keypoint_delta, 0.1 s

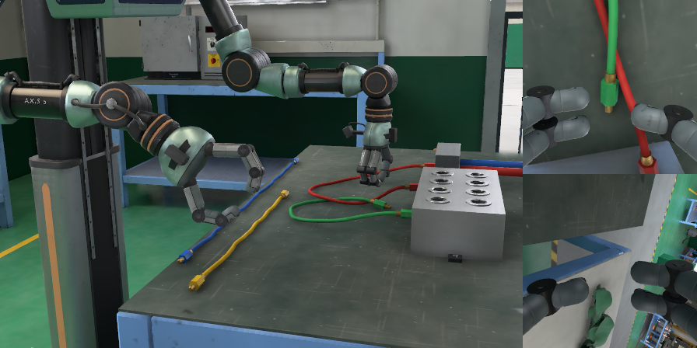R -24 259 863, 78 57 -25, 60 -80 3, 29, tips 0 -24 129, 12 22 131, -12 23 131. L 256 378 1384, 0 100 0, 55 0 84, 29, tips 0 24 129, 12 -22 131, -12 -22 130. Base. Camera 1256, -1 24 97, 100 2 0

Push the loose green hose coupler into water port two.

R500500500503496500497504500t500500500i500500500m500500500 L506510496486500509486499509t500499500i500500500m500500500 B500500500
